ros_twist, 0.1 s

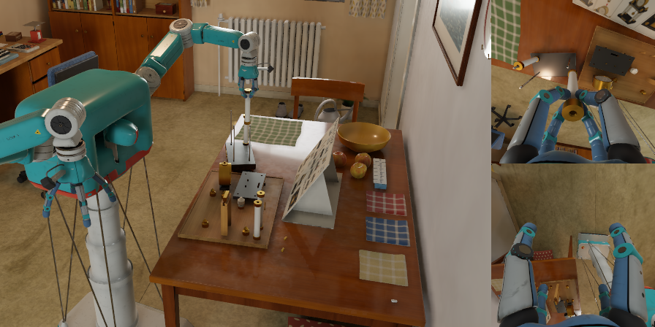R 359 -482 1209, -1 0 -100, -76 65 1, 126, tips 0 -73 123, 72 0 123, 0 72 123, -72 0 123. L 332 572 1102, 0 0 -100, 96 -29 0, 15, tips 0 14 123, 14 0 123, 0 -15 122, -14 0 122. Base. Camera 1064 -1227 1847, -33 81 -48, 92 39 2

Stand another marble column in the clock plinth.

right_twist: {linear: {x: 0.000, y: 0.000, z: 0.000}, angular: {x: 0.00, y: 0.00, z: 0.00}}
right_gripper: {position: 0.126}
right_thumb: {thumb_x: 0.000, thumb_y: 0.000, thumb_z: 0.000}
right_index: {index_x: 0.000, index_y: 0.000, index_z: 0.000}
right_middle: {middle_x: 0.000, middle_y: 0.000, middle_z: 0.000}
right_ring: {ring_x: 0.000, ring_y: 0.000, ring_z: 0.000}
left_twist: {linear: {x: -0.025, y: 0.037, z: 0.007}, angular: {x: 0.00, y: 0.00, z: 0.00}}
left_gripper: {position: 0.000}
left_thumb: {thumb_x: 0.000, thumb_y: 0.000, thumb_z: 0.000}
left_index: {index_x: 0.000, index_y: 0.000, index_z: 0.000}
left_middle: {middle_x: 0.000, middle_y: 0.000, middle_z: 0.000}
left_ring: {ring_x: 0.000, ring_y: 0.000, ring_z: 0.000}
cmd_vel: {linear: {x: 0.000, y: 0.000}, angular: {z: 0.00}}
